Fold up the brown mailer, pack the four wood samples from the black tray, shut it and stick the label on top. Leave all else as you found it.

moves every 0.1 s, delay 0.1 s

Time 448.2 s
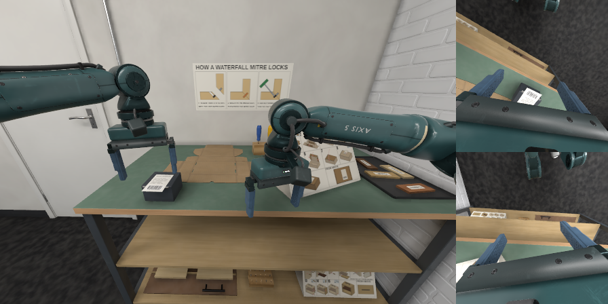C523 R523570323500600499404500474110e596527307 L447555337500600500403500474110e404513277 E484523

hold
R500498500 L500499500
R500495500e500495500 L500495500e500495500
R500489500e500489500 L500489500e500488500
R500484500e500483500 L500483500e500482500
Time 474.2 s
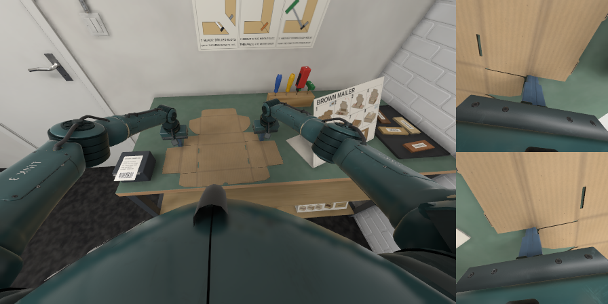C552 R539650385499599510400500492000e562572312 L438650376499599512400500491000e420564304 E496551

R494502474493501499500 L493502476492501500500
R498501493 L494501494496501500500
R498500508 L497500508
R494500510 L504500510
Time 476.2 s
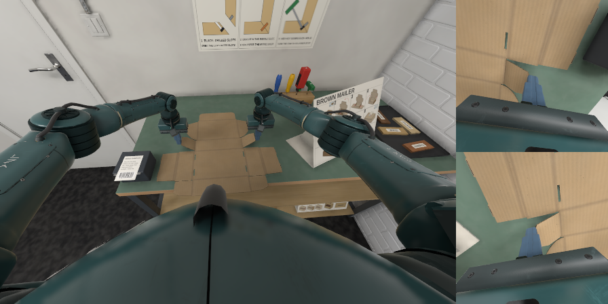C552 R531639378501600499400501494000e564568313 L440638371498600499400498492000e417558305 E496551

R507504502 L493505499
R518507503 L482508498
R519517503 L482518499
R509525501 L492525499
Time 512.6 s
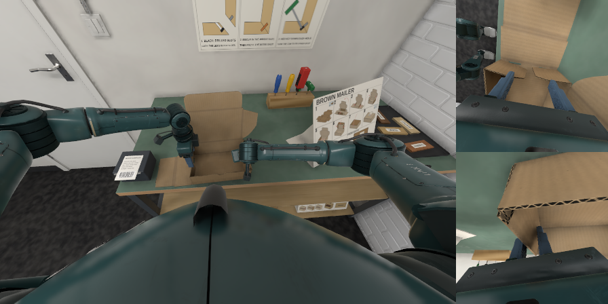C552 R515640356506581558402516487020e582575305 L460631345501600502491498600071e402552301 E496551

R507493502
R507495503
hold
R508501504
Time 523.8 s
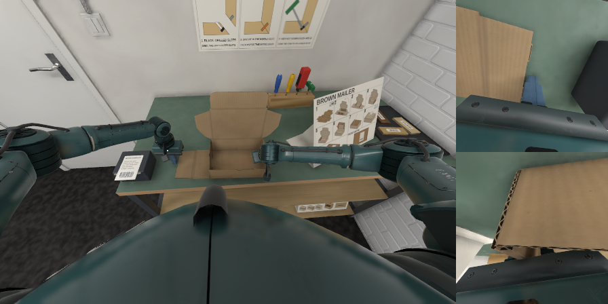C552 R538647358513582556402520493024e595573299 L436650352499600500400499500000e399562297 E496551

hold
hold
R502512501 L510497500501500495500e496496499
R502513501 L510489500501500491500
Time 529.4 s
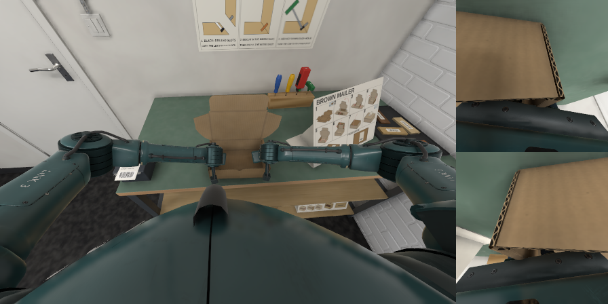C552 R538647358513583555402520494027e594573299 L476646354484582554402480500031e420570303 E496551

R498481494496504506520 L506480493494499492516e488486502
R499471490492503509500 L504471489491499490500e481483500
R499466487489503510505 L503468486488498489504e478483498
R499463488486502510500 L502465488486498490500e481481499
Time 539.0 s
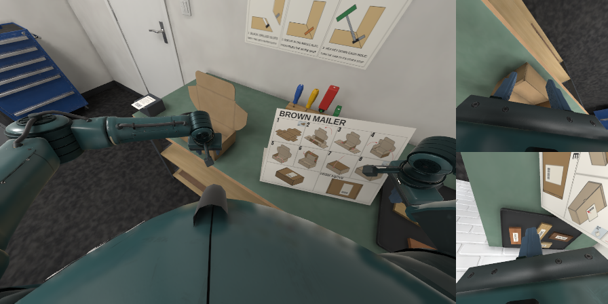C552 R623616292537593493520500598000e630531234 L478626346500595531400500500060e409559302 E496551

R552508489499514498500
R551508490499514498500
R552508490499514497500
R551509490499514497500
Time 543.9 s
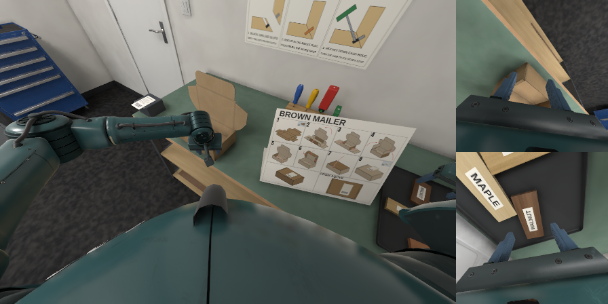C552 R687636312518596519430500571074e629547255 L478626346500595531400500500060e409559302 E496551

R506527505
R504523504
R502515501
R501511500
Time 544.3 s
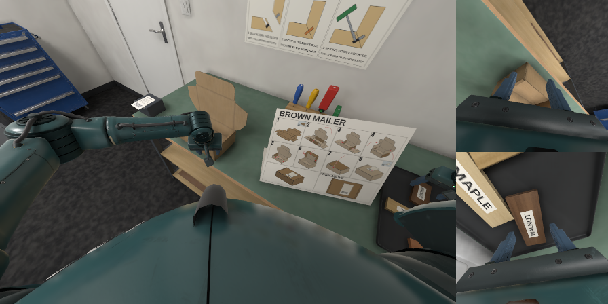C552 R688645314518596519430499571070e626556262 L478626346500595531400500500060e409559302 E496551

R501508500
R500505500
hold
hold
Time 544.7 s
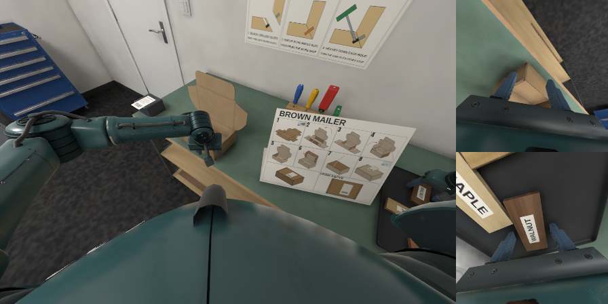C552 R689649314518596519430500571070e624560265 L478626346500595531400500500060e409559302 E496551

hold
R500500500500500500486
hold
hold
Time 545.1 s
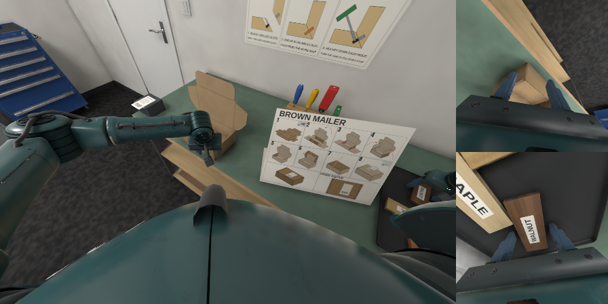C552 R689649314519596519430500571064e624560265 L478626346500595531400500500060e409559302 E496551

hold
R500500500500500500487
hold
hold
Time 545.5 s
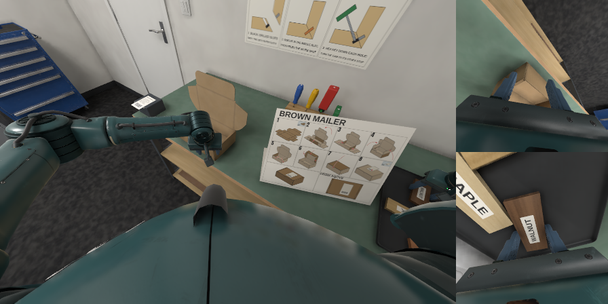C552 R689649314519596519430500571051e624560265 L478626346500595531400500500060e409559302 E496551

hold
R500494500
R500483501500500500490
R499477495500499500500
R497480486500498500500
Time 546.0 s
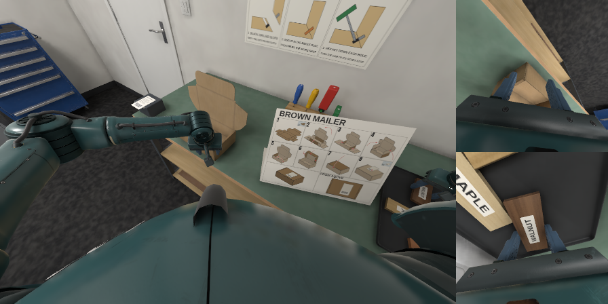C552 R689646314519596519430500571051e626557263 L478626346500595531400500500060e409559302 E496551

R496488476500495500500
R494497467500493500500
R495501471500495501500
R497501485500498501500
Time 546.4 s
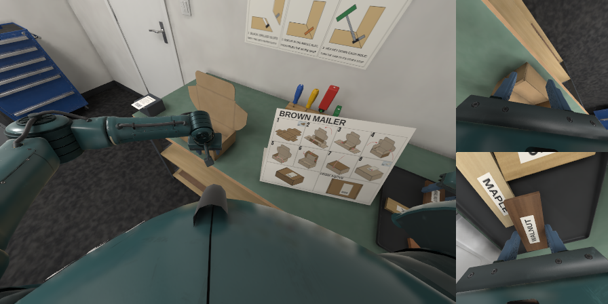C552 R687640305518596520425500566051e630546252 L478626346500595531400500500060e409559302 E496551

R499500497
hold
hold
R498501484500496500500
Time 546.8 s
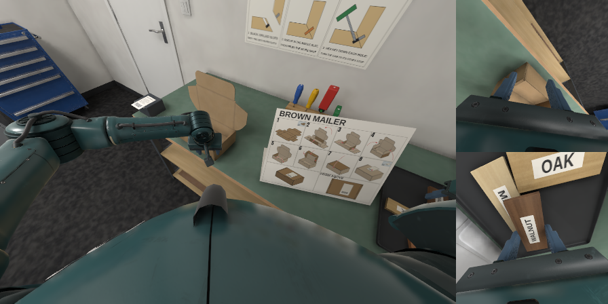C552 R686640301517596520424500565051e630544249 L478626346500595531400500500060e409559302 E496551

R495503469500493500500
R495508466500493500500
R496514475500495500500
R498514487
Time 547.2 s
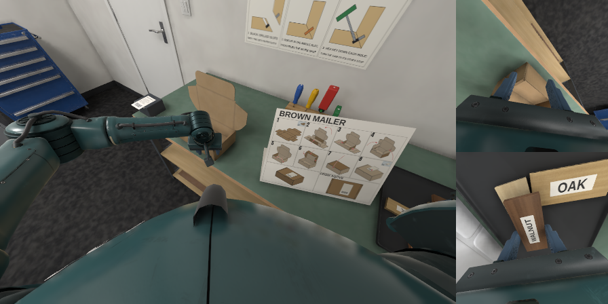C552 R685642291516596522419500559051e631540246 L478626346500595531400500500060e409559302 E496551

R499510495500499500510
R500505499500500500506
hold
hold
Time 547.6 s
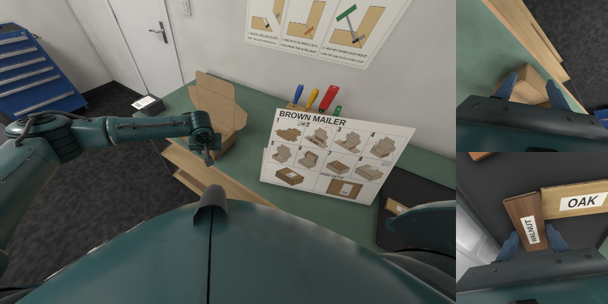C552 R684646288515596522418500557057e630541246 L478626346500595531400500500060e409559302 E496551

R500500500499500500513
hold
hold
hold
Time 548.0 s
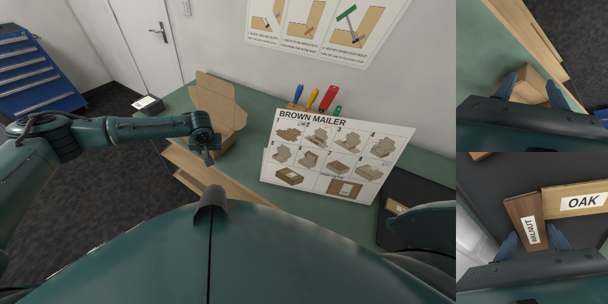C552 R685646288515596521418500558066e630541246 L478626346500595531400500500060e409559302 E496551

R500500500499500501500
R499499499494500505500
R499498498488500508500
R499499497486500509500
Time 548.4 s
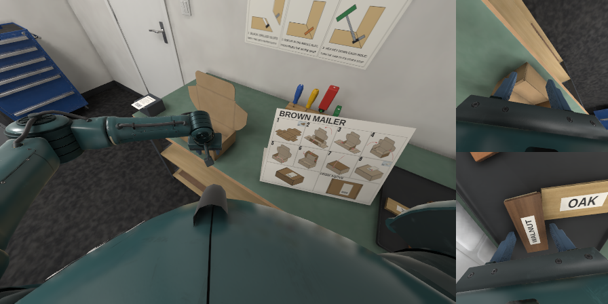C552 R684646288512598518418500557070e630542247 L478626346500595531400500500060e409559302 E496551

R499502498487500509500
R499507499
R500510500
R500508499499500500500
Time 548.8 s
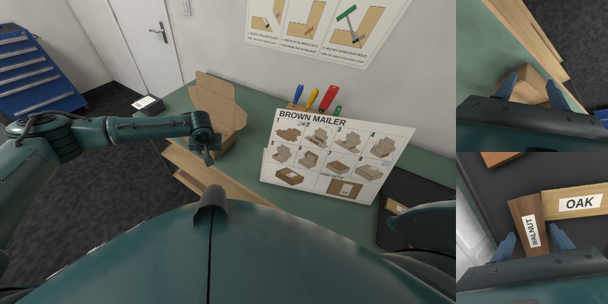C552 R684647287501600502418499557070e629551254 L478626346500595531400500500060e409559302 E496551

hold
hold
hold
R500500500500500500487
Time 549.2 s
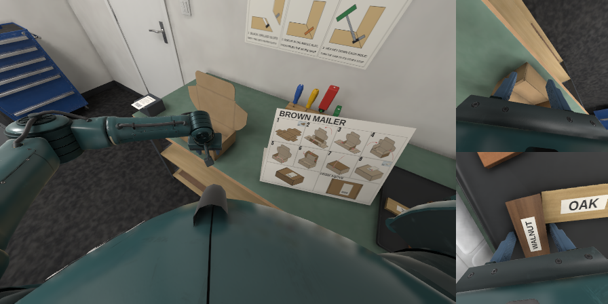C552 R684649287501600501418500557070e628553255 L478626346500595531400500500060e409559302 E496551

hold
R500500500
hold
R500500500500500500486
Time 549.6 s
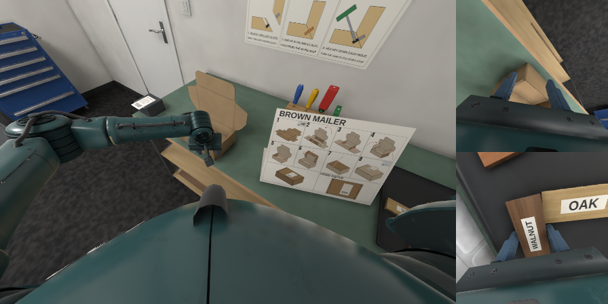C552 R684649287501600501418500557057e628553255 L478626346500595531400500500060e409559302 E496551

hold
hold
hold
R500492500
R500478500
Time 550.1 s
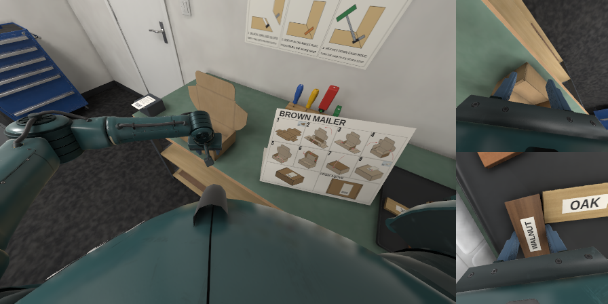C552 R684649287501600501418500557051e628553255 L478626346500595531400500500060e409559302 E496551

R497473500501495500500
R491481502501485500500
R487492504500478500500
R485499504499474500500
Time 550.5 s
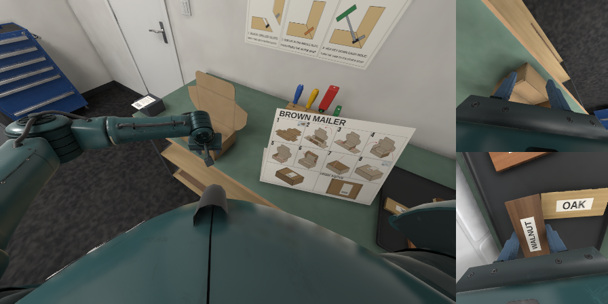C552 R682641287501600502413500549051e630544250 L478626346500595531400500500060e409559302 E496551

R484501504500473500500
R483502505500472501500
R487501503500479501500
R494501502500490500500
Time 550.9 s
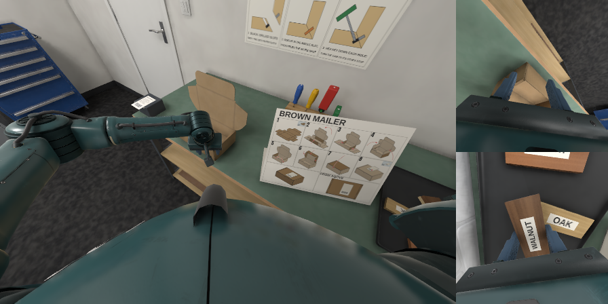C552 R675641289500600502401500512051e630541247 L478626346500595531400500500060e409559302 E496551

R498500500
hold
R500499500500500500500
R500500500500499500500
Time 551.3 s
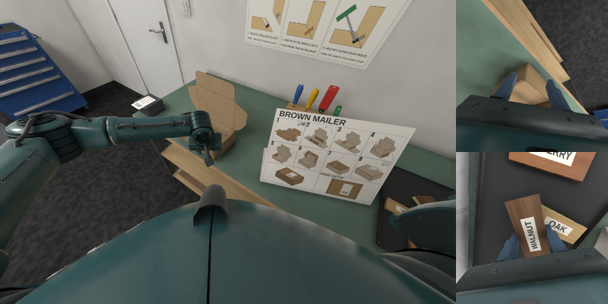C552 R674641289500600502400500503051e630540246 L478626346500595531400500500060e409559302 E496551

R494500502500490500500
R487501503500478500500
R483500504500471500500
R482500505500470500500
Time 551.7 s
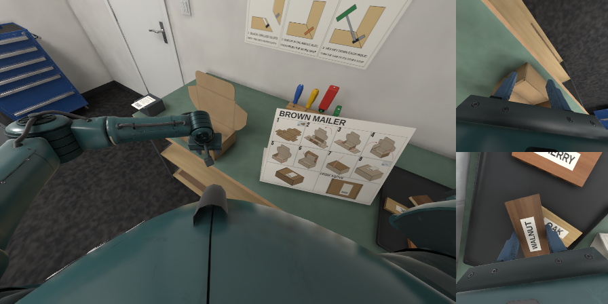C552 R671641290500600502401500488051e630540246 L478626346500595531400500500060e409559302 E496551

R482500506500470501500e501498494
R482500505500470501500e500498494
R482501504500470500500e501499496
R483504504500471500500
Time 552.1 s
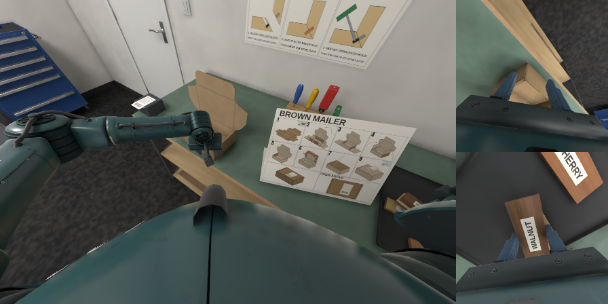C552 R664641292499600502416500446051e630538244 L478625346500595531400500500060e409559302 E496551

R488510503500481500500
R494516501500492500510
R499514500500499500505
R500506500500500500515
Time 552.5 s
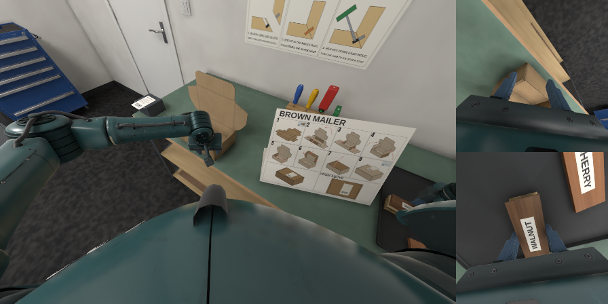C552 R659645293499600501435500424054e631539245 L478626346500595531400500500060e409559302 E496551

hold
hold
hold
hold
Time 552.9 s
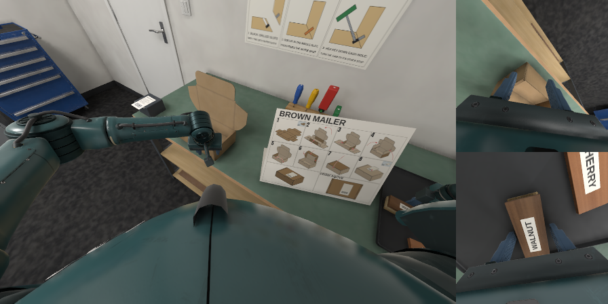C552 R659647293499600501435500424069e631540245 L478626346500595531400500500060e409559302 E496551

R501503500497500497500
R501507499493500493500
R500506500494500493500
R500503501
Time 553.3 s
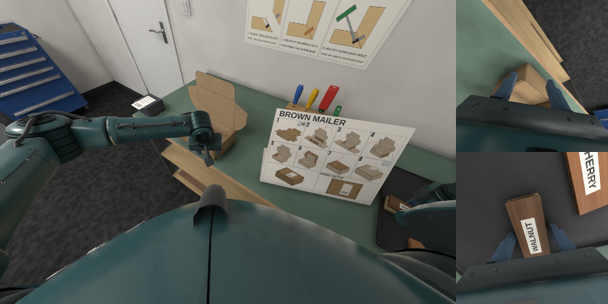C552 R659648293503600497435500424069e630541247 L478626346500595531400500500060e409559302 E496551

hold
hold
R500500500500500500487
hold
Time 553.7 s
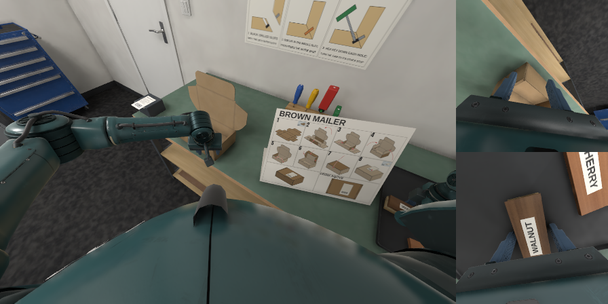C552 R659649293506600494435500424069e630542248 L478626346500595531400500500060e409559302 E496551

hold
hold
R500500500500500500486
hold
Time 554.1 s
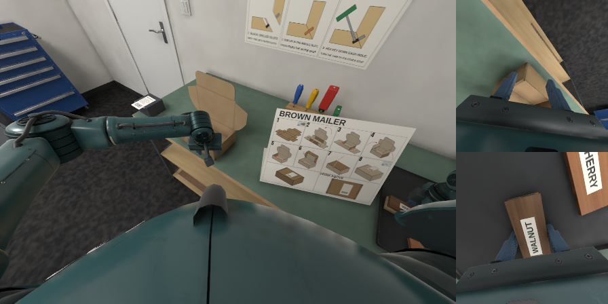C552 R659649293507600494435500424056e630542248 L478626346500595531400500500060e409559302 E496551

hold
hold
R500499500
R500489500
R500477499
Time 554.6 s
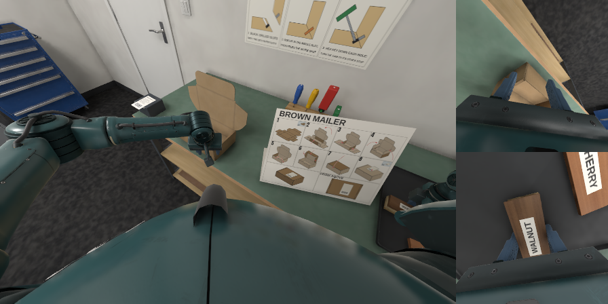C552 R659649293506600494435500424051e630542248 L478626346500595531400500500060e409559302 E496551

R500472494
R499475487500498500500
R498487474500495500500
R497498463500493500500
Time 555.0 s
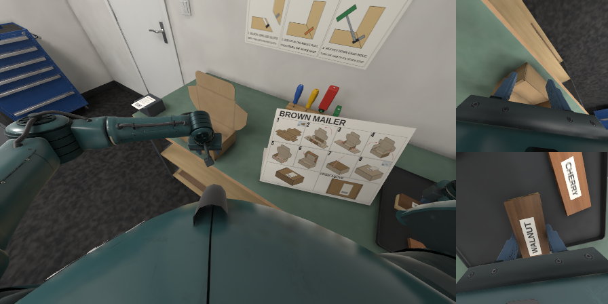C552 R659638290507600495436500423051e630536241 L478626346500595531400500500060e409559302 E496551

R496505456500492501500
R496506456500492501500
R497504470e497491486
R499501488500498500500e499498493
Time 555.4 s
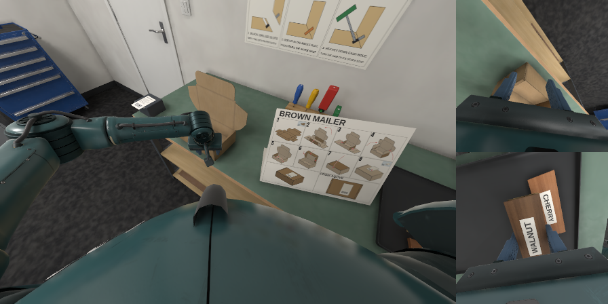C552 R657640272507600495445500417051e629528233 L478626346500595531400500500060e409559302 E496551

R500500499e500501498
hold
hold
hold
R501504480500496500500
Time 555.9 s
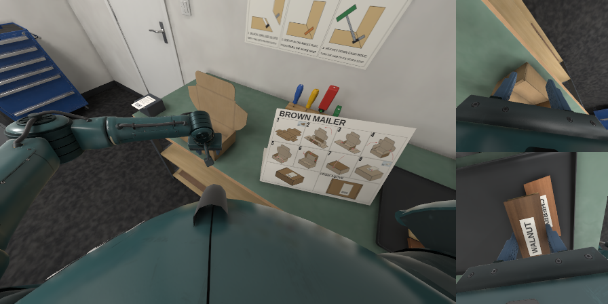C552 R657641271507600496446500416051e629528231 L478626346500595531400500500060e409559302 E496551

R501509464500493500500
R501514469500494500500
R500516489500498500510
R500511500499500500505
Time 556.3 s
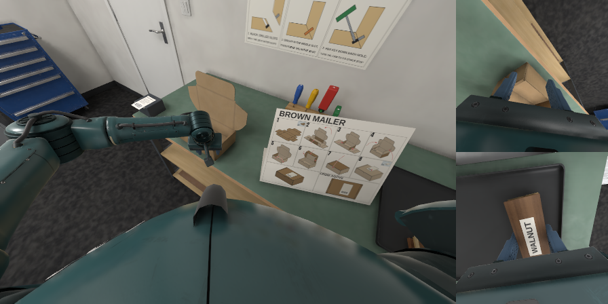C552 R658645260507600497452500412051e628527229 L478626346500595531400500500060e409559302 E496551

hold
hold
R500500499500500500514
R500500500
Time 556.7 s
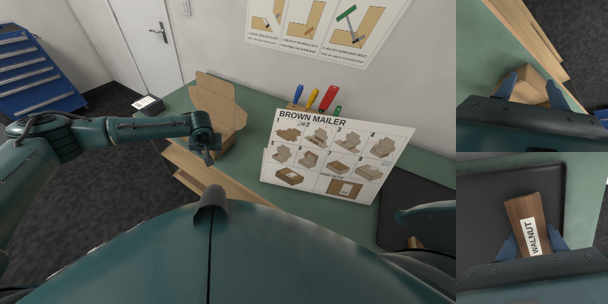C552 R658647260507600496452500412057e629528230 L478626346500595531400500500060e409559302 E496551

hold
hold
R500501500
R499504500500500499500
R498507501
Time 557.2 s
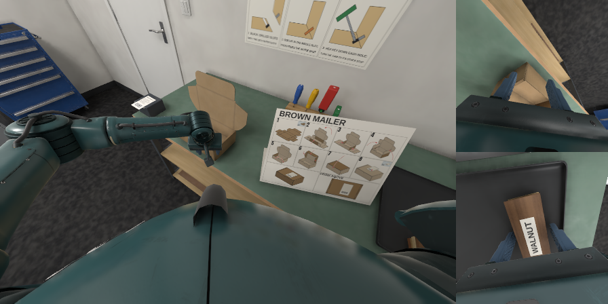C552 R658647260507600496452500412070e629528230 L478626346500595531400500500060e409559302 E496551

R498506501499500499500
hold
hold
hold
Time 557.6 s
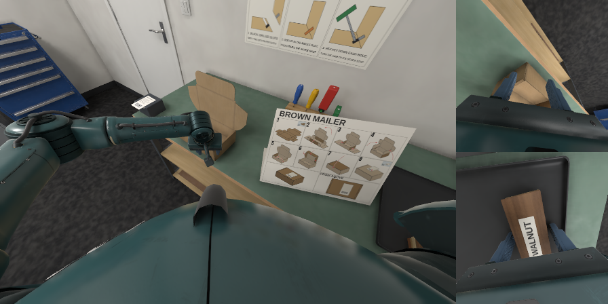C552 R657649261509599495452500412070e629529232 L478626346500595531400500500060e409559302 E496551

R500500500500500500486
hold
hold
hold
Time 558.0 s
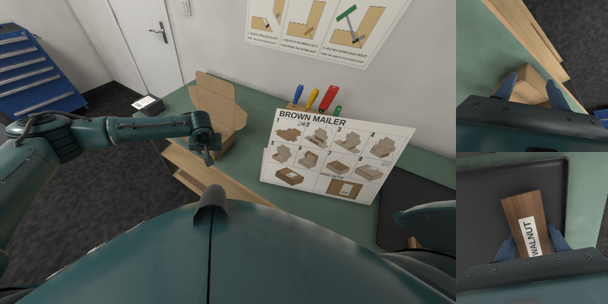C552 R657649261509599495452500412056e629529232 L478626346500595531400500500060e409559302 E496551

R500500500500500500487
hold
hold
hold
R500492500
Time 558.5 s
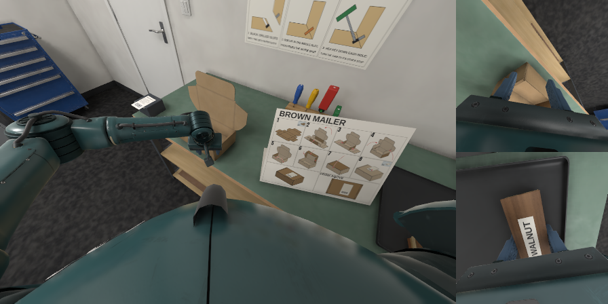C552 R657649261509599495452500412051e629529232 L478626346500595531400500500060e409559302 E496551

R500477500
R498466501
R492464504
R481470511
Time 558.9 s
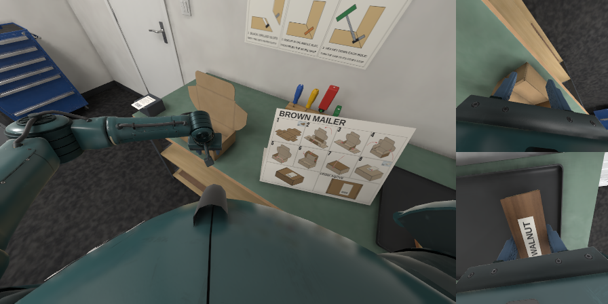C552 R657641261509599495452500412051e628524228 L478626346500595531400500500060e409559302 E496551

R467478519500499500500
R457484524e497492498
R454486525
R454487526
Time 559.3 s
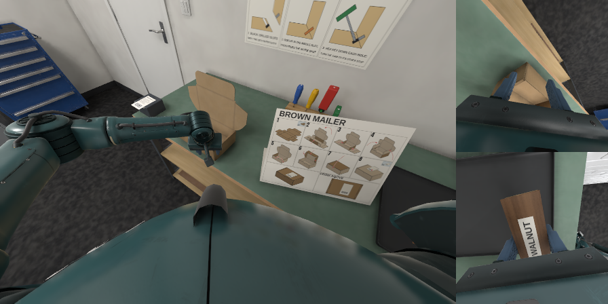C552 R644631268509599495452500412051e625518224 L478626346500595531400500500060e409559302 E496551

R455487525500500500500
R454487526
R454487526501499500500
R454488526
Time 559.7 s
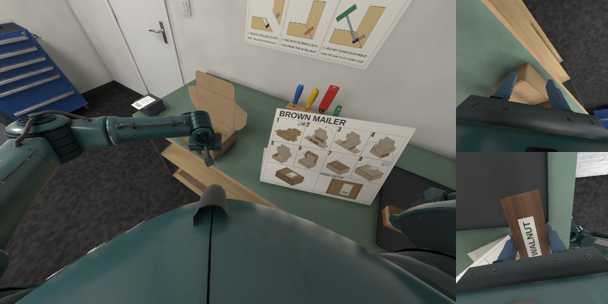C552 R625625278509599495452500412051e626518227 L478626346500595531400500500060e409559302 E496551

R454487526
R454487526
R455487525
R454487525500499500500
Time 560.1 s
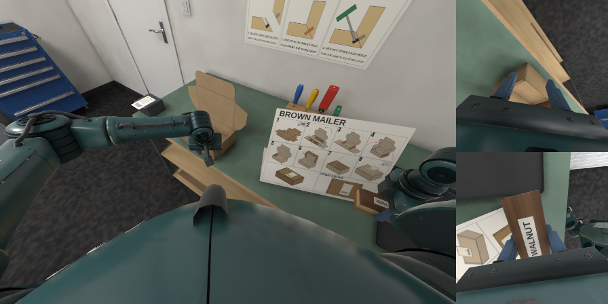C552 R606620289509599495453500412051e629525234 L478626346500595531400500500060e409559302 E496551

R455488526
R455488526
R454487526
R454487526
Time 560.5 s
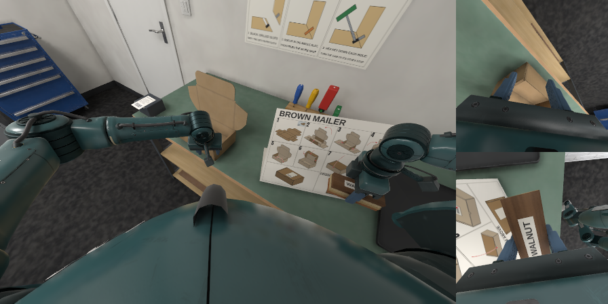C552 R586615300510599495454500411051e630539249 L478626346500595531400500500060e409559302 E496551

R454487526e484533551
R465490520
R482494510501499500500
hold
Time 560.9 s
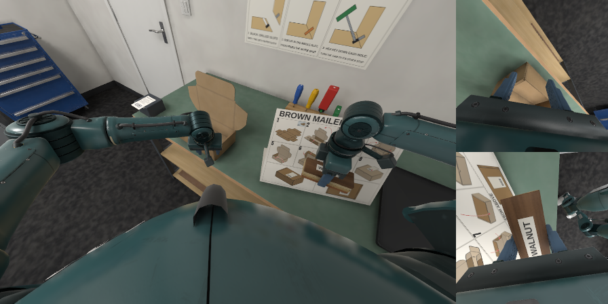C552 R568609310510599495454500411051e624553268 L478626346500595531400500500060e409559302 E496551

R500500499
hold
hold
hold
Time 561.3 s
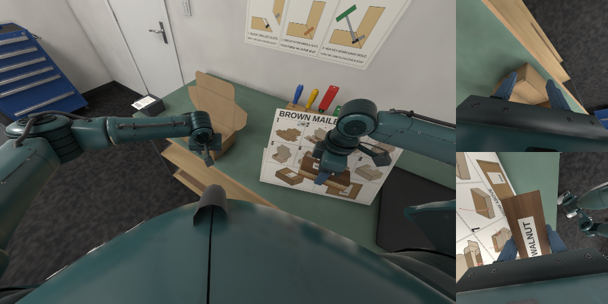C552 R567609311509599496455500411051e624554269 L478626346500595531400500500060e409559302 E496551

B501502500
B503505500
B506510500
B509514500
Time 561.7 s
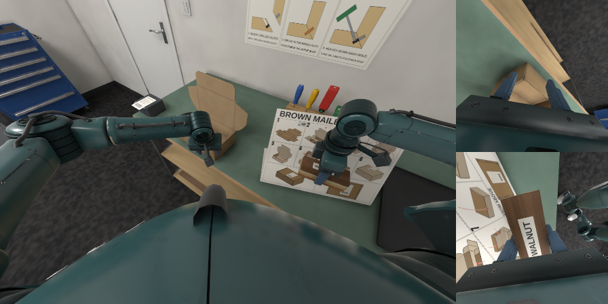C552 R567609311509599496455500411051e624554270 L478626346500595531400500500060e409559302 E496551

B511518500
B513521500
B515524501
B517527501
